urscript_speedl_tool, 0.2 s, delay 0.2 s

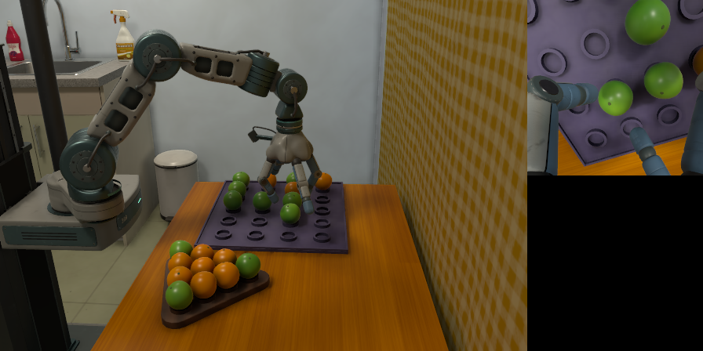R 48 492 1099, 0 100 0, 96 0 29, 58, tips 0 -38 157, 124 0 138, 0 38 158, -124 0 138. Base. Camera 580, -1 37 93, 100 3 0

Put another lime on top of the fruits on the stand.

speedl(in_tool([0.000, 0.001, 0.079, 0.00, 0.00, 0.00]), a=5)
rq_move(163)
set_thumb([0.000, 0.000, 0.000])
set_index([0.000, 0.000, 0.000])
set_middle([0.000, 0.000, 0.000])
set_ring([0.000, 0.000, 0.000])
set_base([0.000, 0.000, 0.00])
